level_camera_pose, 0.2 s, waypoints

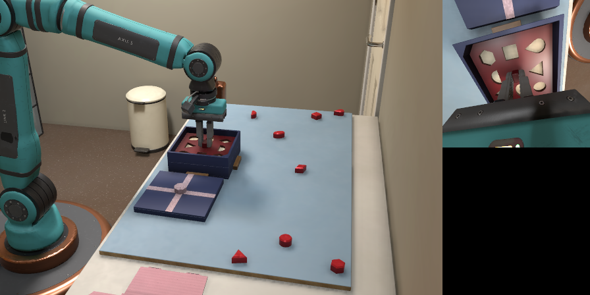R -53 622 1228, 0 100 0, -97 0 23, 13. Base. Camera 695, -1 46 89, 100 1 0
R487655557500600500403500523013 B500500500

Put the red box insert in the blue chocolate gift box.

R487655557500600500403500523023
